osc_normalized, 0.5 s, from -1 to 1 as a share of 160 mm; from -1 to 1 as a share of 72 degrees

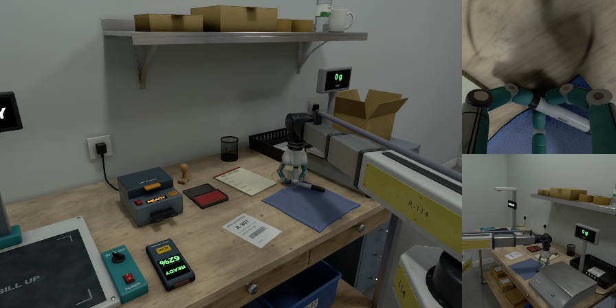R 347 -632 6, 0 0 -100, -93 37 0, 18, tips 0 -17 133, 15 9 133, -15 9 134. Camera 396 460 553, 16 -92 -37, -98 -18 0

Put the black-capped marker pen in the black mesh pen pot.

[0.000, 0.000, 0.000, 0.000, 0.000, 0.000, 1.00, 0.000, 0.057, -0.053, -0.100, -0.058, -0.092, 0.118, -0.069, -0.092]
